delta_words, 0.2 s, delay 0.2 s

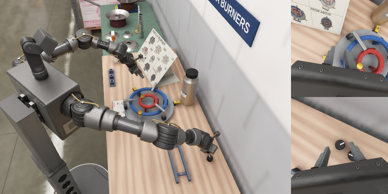R 365 1190 744, 32 87 38, 76 0 -65, 58. L -41 1071 1284, 46 87 20, 39 0 -92, 27. Base. Camera 2138, -1 71 70, 100 1 0

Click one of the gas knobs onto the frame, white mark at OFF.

R right 6 down 28 away 7 tipaway 0 L right 0 B500500500
